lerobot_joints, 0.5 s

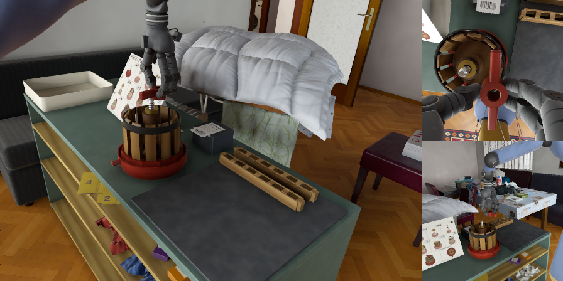R joints 125 6 -110 101 -68 31 -91, 676 148 292, 0 0 -100, 10 -99 0, 30, tips 0 -27 176, 15 25 177, -15 26 177. Torso joints 602. Base. Camera 229 -636 600, 57 68 -47, 78 -62 6
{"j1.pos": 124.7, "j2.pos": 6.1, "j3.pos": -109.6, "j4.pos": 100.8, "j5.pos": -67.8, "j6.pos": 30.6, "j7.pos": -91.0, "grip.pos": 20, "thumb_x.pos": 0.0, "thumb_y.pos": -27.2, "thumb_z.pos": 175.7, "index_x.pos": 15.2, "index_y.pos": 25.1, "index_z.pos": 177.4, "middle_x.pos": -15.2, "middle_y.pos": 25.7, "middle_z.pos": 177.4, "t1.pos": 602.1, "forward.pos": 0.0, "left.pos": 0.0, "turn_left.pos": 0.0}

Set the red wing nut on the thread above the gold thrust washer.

{"j1.pos": 124.3, "j2.pos": -0.2, "j3.pos": -110.3, "j4.pos": 94.7, "j5.pos": -66.0, "j6.pos": 32.0, "j7.pos": -99.5, "grip.pos": 10, "thumb_x.pos": 0.0, "thumb_y.pos": -2.7, "thumb_z.pos": 165.8, "index_x.pos": 15.2, "index_y.pos": 6.0, "index_z.pos": 170.4, "middle_x.pos": -15.2, "middle_y.pos": 5.5, "middle_z.pos": 170.3, "t1.pos": 603.7, "forward.pos": 0.0, "left.pos": -0.1, "turn_left.pos": 0.0}
